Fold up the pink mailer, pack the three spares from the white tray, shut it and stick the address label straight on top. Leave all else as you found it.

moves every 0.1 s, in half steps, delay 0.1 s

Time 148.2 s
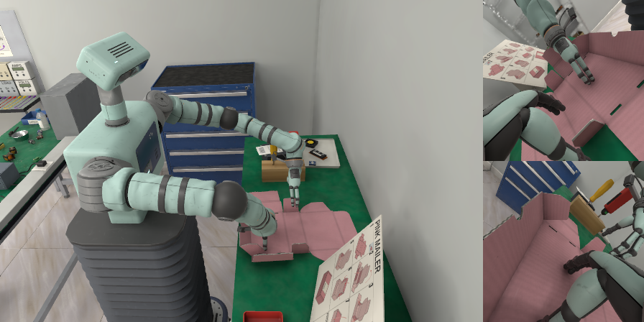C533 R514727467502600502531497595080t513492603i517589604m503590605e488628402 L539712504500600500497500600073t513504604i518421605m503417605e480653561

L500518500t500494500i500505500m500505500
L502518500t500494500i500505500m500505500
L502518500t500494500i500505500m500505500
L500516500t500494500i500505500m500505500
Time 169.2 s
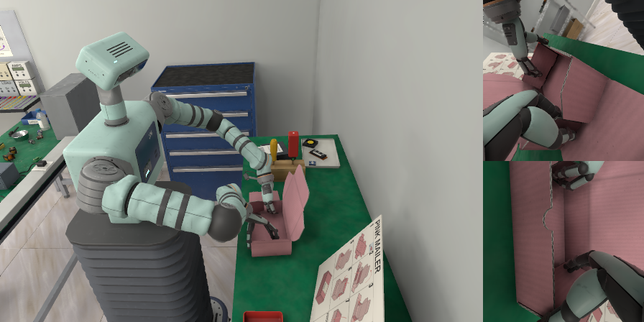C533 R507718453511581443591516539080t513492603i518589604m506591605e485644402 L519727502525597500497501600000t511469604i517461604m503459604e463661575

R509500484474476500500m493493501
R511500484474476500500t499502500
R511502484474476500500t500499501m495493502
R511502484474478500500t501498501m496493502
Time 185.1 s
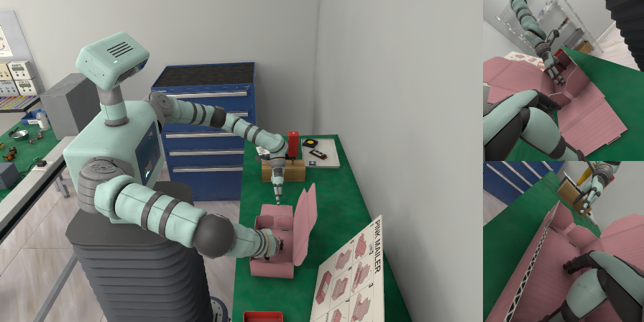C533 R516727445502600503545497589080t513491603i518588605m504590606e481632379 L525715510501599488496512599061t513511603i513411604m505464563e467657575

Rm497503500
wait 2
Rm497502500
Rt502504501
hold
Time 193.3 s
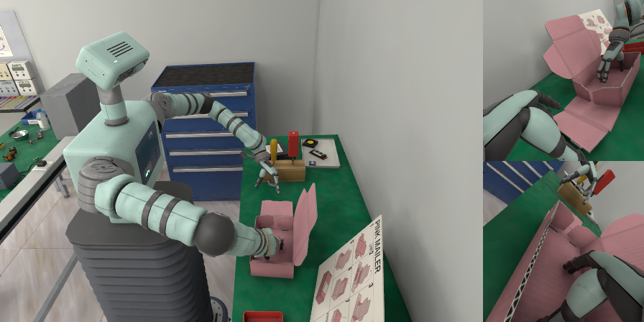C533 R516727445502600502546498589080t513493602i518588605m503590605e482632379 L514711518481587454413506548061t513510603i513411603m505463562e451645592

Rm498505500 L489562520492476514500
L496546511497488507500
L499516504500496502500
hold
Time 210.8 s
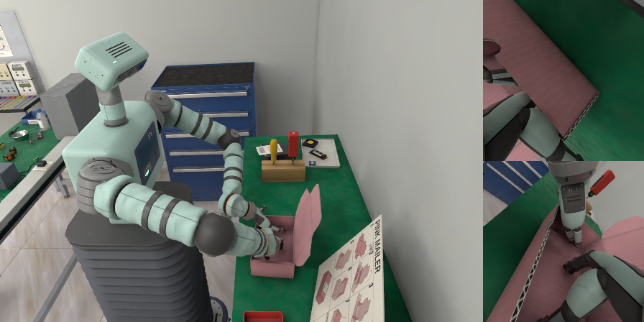C533 R516727445502600502546498589080t513493602i518588605m503590605e482632380 L518720485553543573440457568081t509510603i517415605m504410605e481664538

L507522515500488488500t506501500
Rm501491502 Lt509499501
Rm502491502 Lt512494503
Rt502501500 Lt513489505m499504500
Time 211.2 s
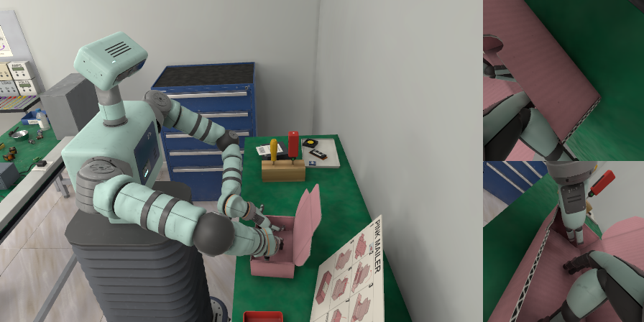C533 R516727445502600502546498589080t512493602i518588605m502590605e482632380 L518720485551545573437462568081t506519598i519415605m504408605e480666538

Lt514487506m499504501
Rm502491502 Lt513486506i499511502m499504501
Lt512486505i498511502m499505501
Lt513488504m499505501
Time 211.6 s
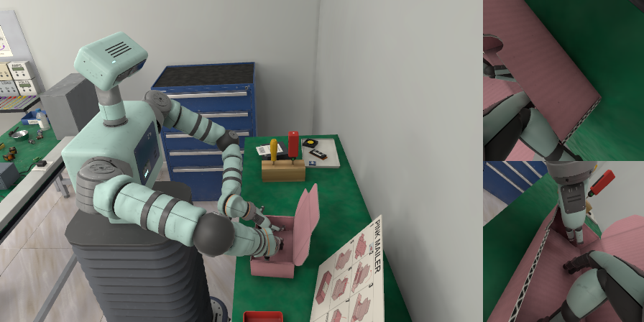C533 R516727445502600502546498589080t513493602i518588605m503591605e482632380 L518720485551545573437462568081t510513602i519415605m504409605e480666538

Rm502490502 Lt513489503
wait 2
Rt502501501 Lt512493502m499505502
Lt510493502i498511502
Rt502501500
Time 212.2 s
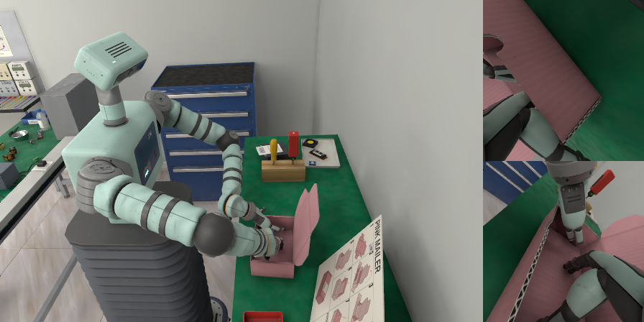C533 R516727445502600502546498589080t513493602i518588605m503590605e482632380 L518720485551546573437462568081t513509603i518415605m503409605e480666538

Rm502490502 Lm499506501
Lt509493501
hold
Lt508495501i498510502
Rm501489503 Lt507499500
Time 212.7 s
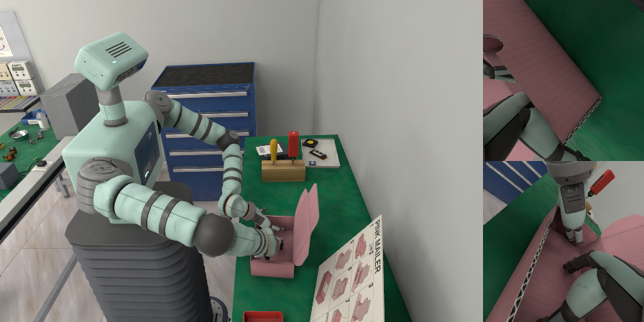C533 R516727445502600502546497589080t514493602i518588605m504590605e482632380 L518721484551546573438462568080t513505604i518416605m503410605e480666538

Lt506503499
Li498510502m500506501
Lt505502499
Rm501488502 Lt503501499
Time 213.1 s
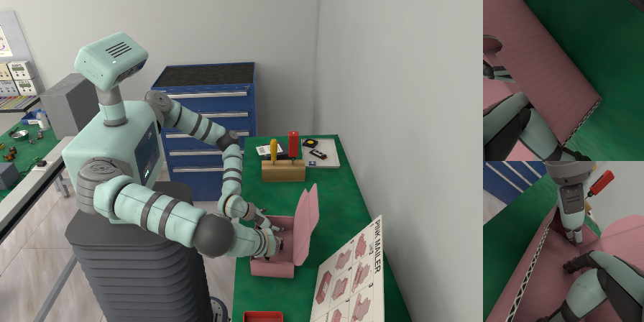C533 R516727445502600502546497589080t514493602i518588605m504590605e482632380 L518721484551545573437462568080t513506603i517416605m503410605e480666538

hold
Lt502500500
Lt504499501
Lt504499501
Lt507499501
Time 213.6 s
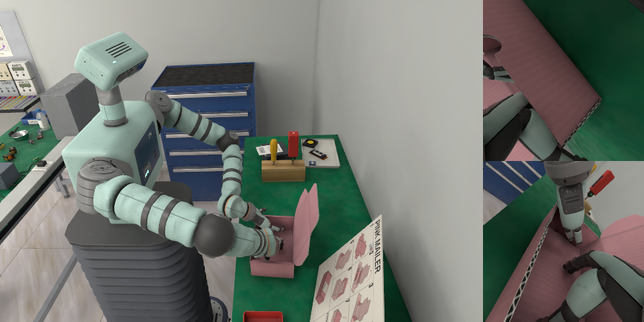C533 R516727445502600502546497589080t514493602i518588605m504590605e482632380 L518721484552545573437462568080t510506602i517416605m503410605e480666538

Lt508500501m500506501
hold
Rm500488502
hold
Lt509500500
hold
Lt509501500
Rt502501501
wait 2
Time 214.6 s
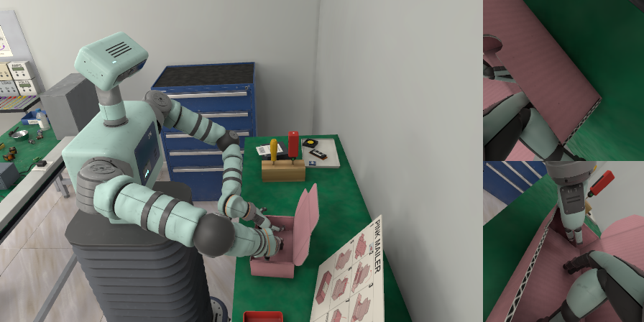C533 R516727445502600502546497589080t513493602i518588605m503590605e482632380 L518721484551545573437462568079t508505602i518416605m503410605e480666538

Rm501488501
hold
hold
hold
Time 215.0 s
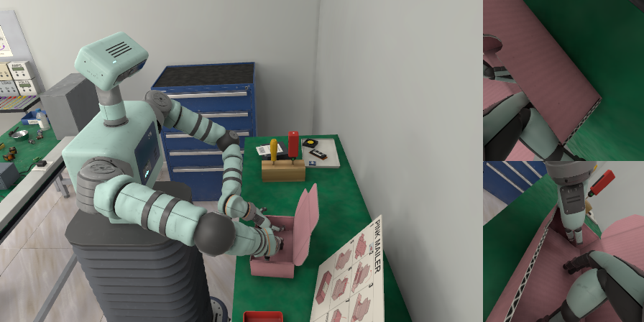C533 R516727445502600502546498589080t513493602i518588605m503590605e482631380 L518721484551545573437462568079t508505602i518416605m503410605e480666538

Rt503501500
hold
Rm501487503
hold
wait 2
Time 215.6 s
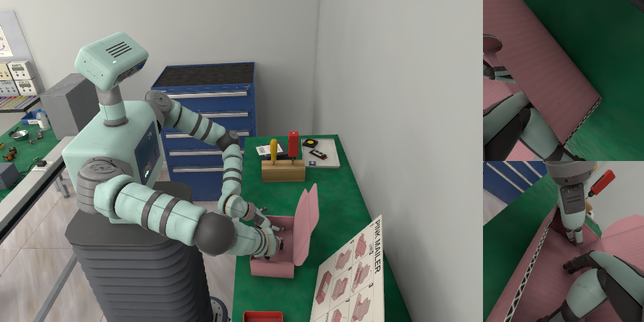C533 R516727445502600502546498589080t513493602i518588605m503590605e482632380 L518721484551545573437462568079t508505602i518416605m503410605e480666538

Lm501506501
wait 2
Rm502487502 Lm500506501
hold
Rm502486502
R498512498 L507516515507494493500
R497480496 L514500508504500501500
R497436496 L520478499498504511500
R498404498t498497501m499501500 L515462491481496518500m500501500
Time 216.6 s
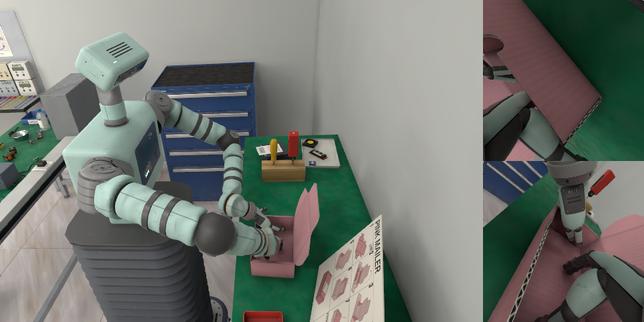C533 R516726444501600501546498589079t515493602i518588605m505582607e482630379 L519720484551547572440460569076t512505603i517419606m504414606e481665538

R493398495t497496501m499510499 L500458490461486521500t499502501i500497500m500496499e507474529
R480404479502502500500m499511499 L490464492451478521500t497503501i501488498m500495499e501480538
R467416461506506497500m499508499 L489470494449474521500t497503500i502487497
R455440441509508494500 L493474493449474523500t498503500
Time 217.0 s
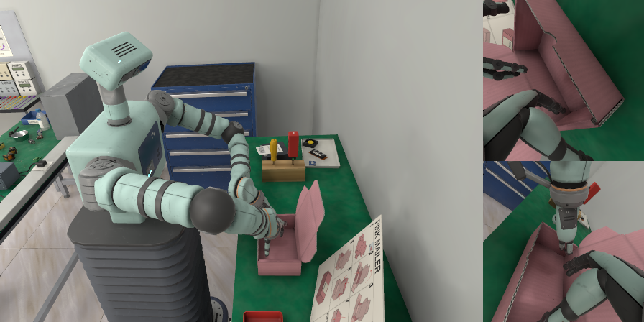C533 R515703441502600502547498588080t513489603i518588605m504587606e477609370 L520713482533575557439470574081t515508604i517417606m504412605e482659547

R448462424511510492500 L495476493447474523500m500499500
R445472418513510492500 L493478495447474523500
R443474418513510492500 L491478497447474523500i500497499
R443472418513510492500 L492478499447474521500
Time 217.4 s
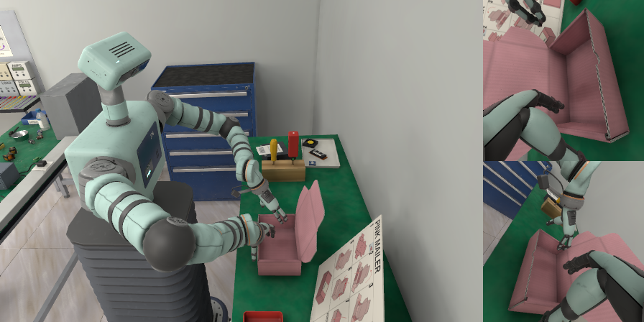C533 R506695427508599508552489584080t513489603i518588605m503590606e462612352 L518709480511594532430484570081t513511603i518414605m504411605e479659554

R442472421513510492500 L490478502447474521500
R442472421513512492500 L490476500447472523500
R443472418515512491500 L487470498449472523500t499493501i500502501m500502500
R445474418515510491500 L481446493460474515500t499487501i500508501m500508500
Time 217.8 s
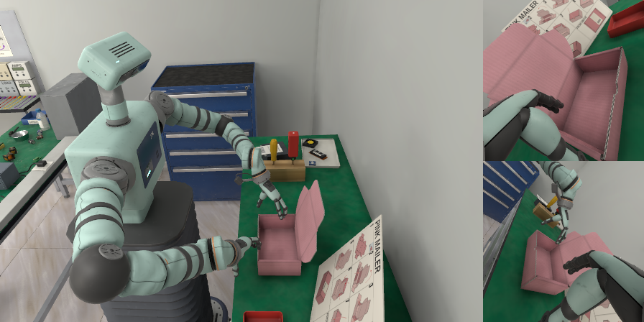C533 R494689410516597517558477578080t513489603i518588605m503590606e436610338 L516704478490599492418496557081t513511603i518411604m504410605e473661564

R446474420513510492500 L474420488477476508500t500484501i500512501m500512500
R446474420513510492500 L467398485498482500500t500487500i500512500m500512500
R444474420513510492500 L462382482517486493500t500494500i500510500m500512500
R443474418513510492500 L460376481529488489500t500495500i500501500m500502500
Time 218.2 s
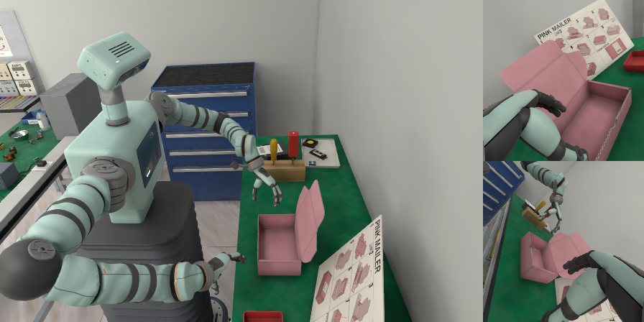C533 R482684392525594525562465570080t513489603i518588605m503590606e412602336 L510688475487595472410500543060t513495604i518423606m504422605e472659567

R445472416513512492500 L462374480531490489500t501481498i500510500m500506500
R445472418515512491500 L462372482531490489500t500498500i500503500m500504500
R448474424513510492500e437488523 L463376484531490489500t500490499i500507499m500506499
R465482451507506495500e460496515 L476420492521494492500t500508501i500499500m500501500
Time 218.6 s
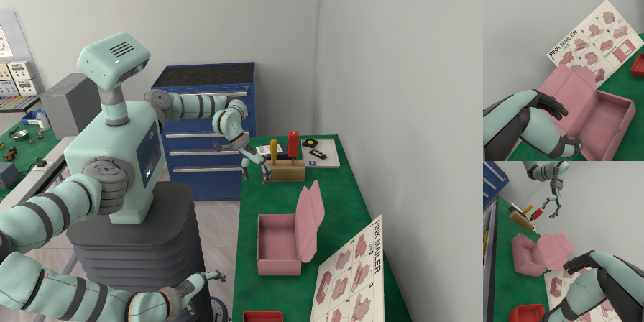C533 R469677372535588532565452560080t513489603i518588605m503590606e389597341 L501658471498600494406500533041t513484604i518432606m504430605e491625553

R485490484 L490468500
L499492504
R499498504500500500500 Lt500503500
R498498502
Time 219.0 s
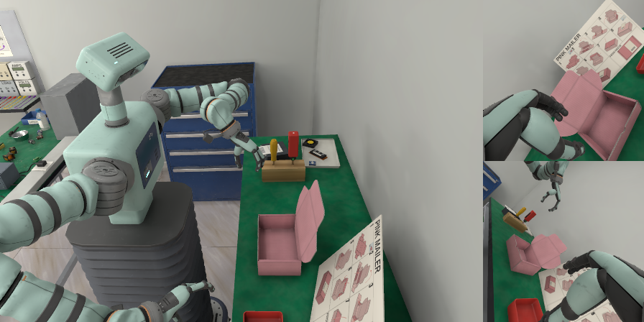C533 R466676368537587533565450558080t513489603i518588605m503590606e387597342 L499651470500600500405500531046t513490605i518431606m504430605e492620551

L498498500
hold
hold
R499496504 L496498503
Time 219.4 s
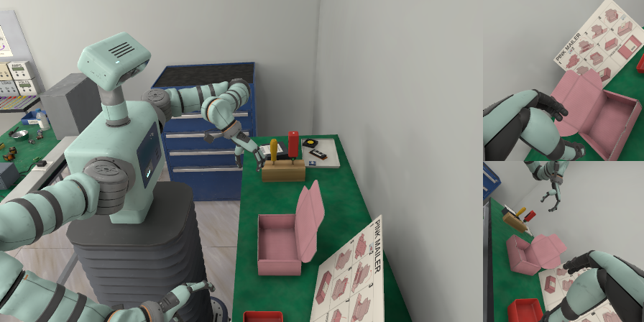C533 R466676368537587533565450557080t513489603i518588605m503590606e387597342 L500651470500600500405500532047t513491605i518431606m504430605e492619550

L495496505
R499498504 L495496505
hold
L496498501
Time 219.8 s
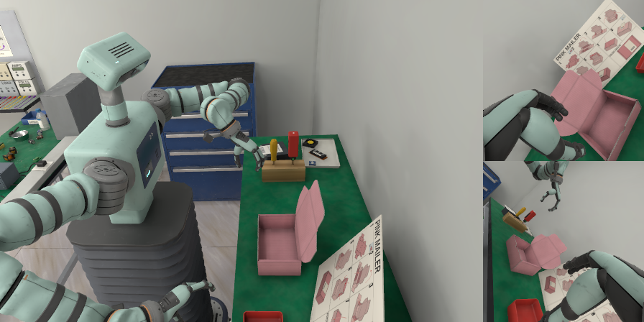C533 R466676368537587533565450557080t513489603i518588605m503590606e387597342 L499651470500600500405500532047t513491605i518431606m504430605e492619551

hold
R498496502
B502507501
B505520502
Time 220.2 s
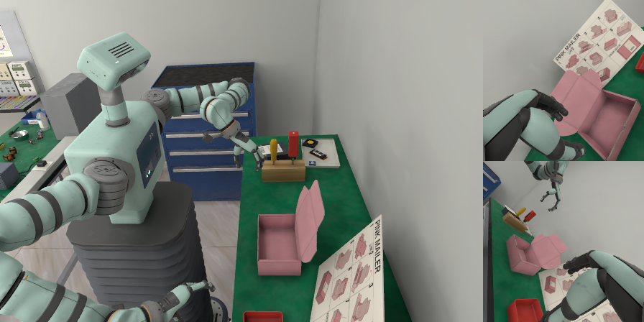C533 R466676368537587533565450557080t513489603i518588605m503590606e387597342 L499651470500600500405500532047t513491605i518431606m504430605e492619550

B508534502
B510546503
B512553504
B512554504
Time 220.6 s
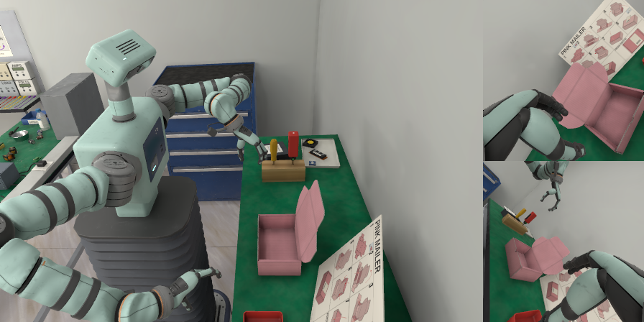C533 R471676381537586534564450558080t513489603i518588605m503590606e392597356 L502651483500600501405500531047t513491605i518431606m504430605e495619566

B511550504
B509542503
B507530502
B504515501
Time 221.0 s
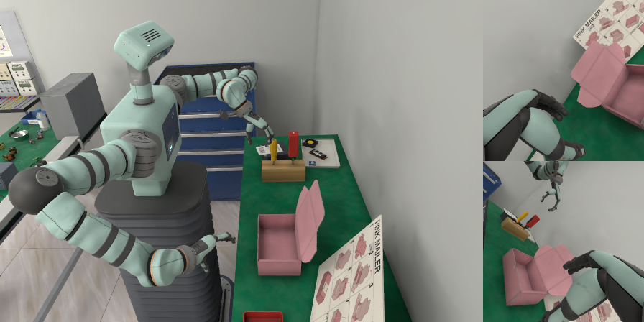C533 R478675406537587533564450559080t513489603i518588605m503590606e399597377 L509651509500600499405500530047t513491605i518431606m504430605e500619587

hold
hold
hold
hold
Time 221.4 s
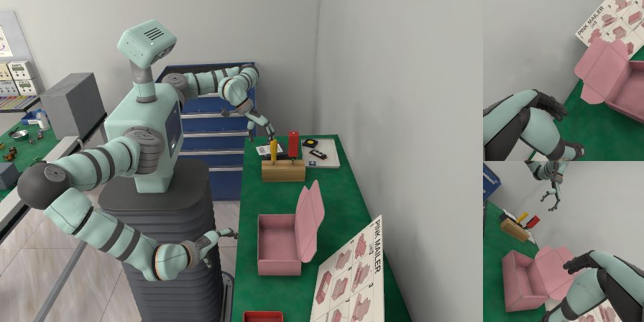C533 R479676408537587534564450559080t513489603i518588605m503590606e401597380 L510651510500600500405500530047t513491605i518431606m504430605e501619590

hold
hold
L499498504
hold
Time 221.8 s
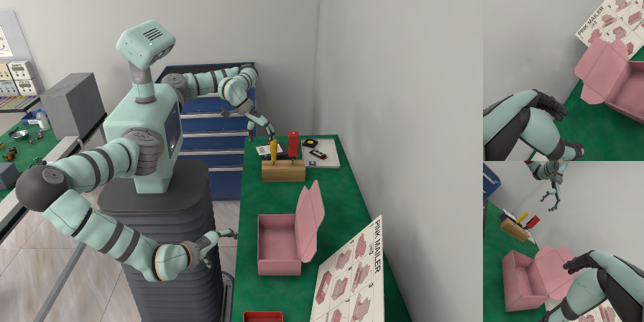C533 R479676408537587534564450559080t513489603i518588605m503590606e401597380 L510651511500600500404500530047t513491605i518431606m504430605e501619591

hold
hold
R498502502e512498500 L498504502e499482504
R499516504e527498501 L499520504e497462509
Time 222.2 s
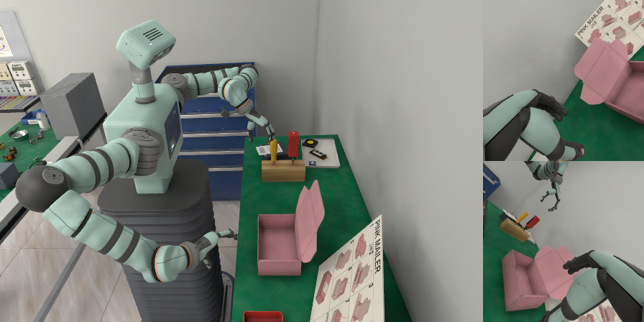C533 R479676407537587534564450559080t513489603i518588605m503590606e401597380 L510651510500600500405500530047t513491605i518431606m504430605e501619591

R499534504e535510502 L501536506e497466507
R501546504e539522501 L501546504e500480502
R500548502e537526502 L500546500e502492498
R498544500500500500500e531528503 L498542500e502502498
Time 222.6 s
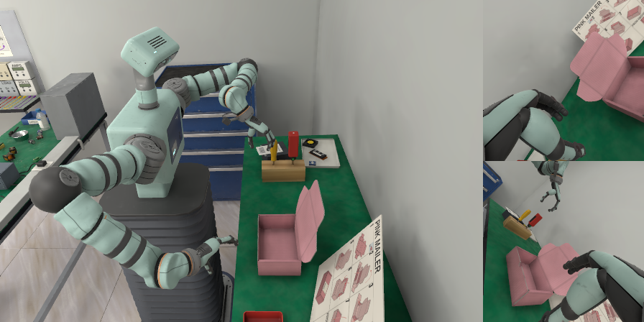C533 R479684408537587534564450559080t513489603i518588605m503590606e408599380 L510659511500600500405500530047t513491605i518431606m504430605e501613592

R496536503e523526506 L496536503e502504498
R496534503e524524508 L495534505e501504496
R496528503e524520512 L494528503e501500496
R498514502e520508513 L496512503e497490494
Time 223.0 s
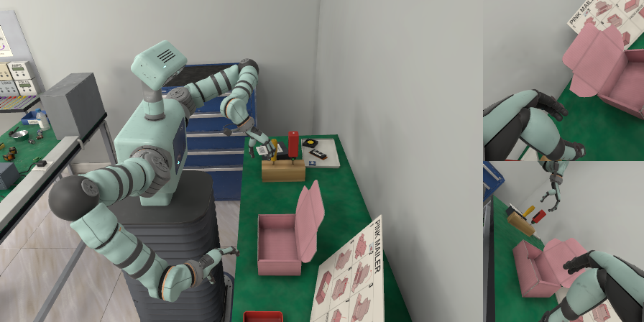C533 R479694408536587534564450559080t513489603i518588605m503590606e414605381 L510669511500600500405500530047t513491605i518431606m504430605e501614591

Re513500506 Le493484497
R496496503
hold
hold
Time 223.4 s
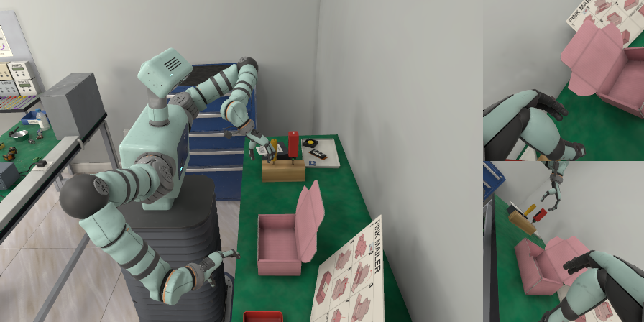C533 R479695408537587534564450559080t513489603i518588605m503590606e417605383 L510670511500600500405500530047t513491605i518431606m504430605e500611590

hold
L515488554500484500500
L533478608500470500500
L537474630500464500500
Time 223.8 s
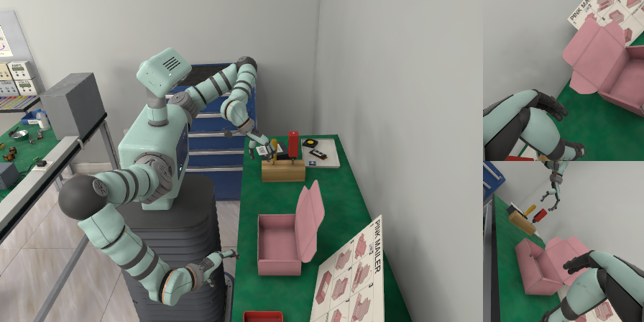C533 R479696408536587534564450559080t513489603i518588605m503590606e417605383 L511670515500600500403500525047t513491605i518431606m504430605e498611595

L535474632500462500500
L537474630500464500500
L538474627502464500500
L540476627502462500500
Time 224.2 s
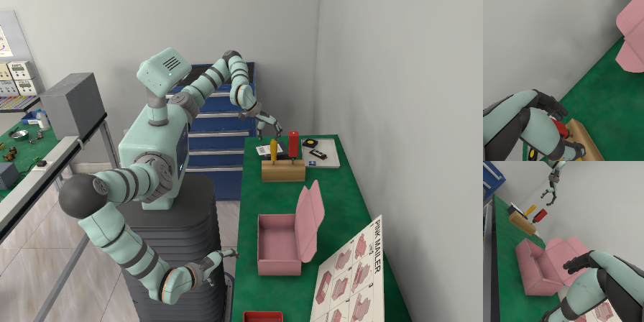C533 R479695408537587534564450559080t513489603i518588605m503590606e417605383 L520664543500600499400500499047t513491605i518431606m504430605e482611616

L544482624502462500500
L551498621502464500500
L561518617502466500500
L571540603502470500500
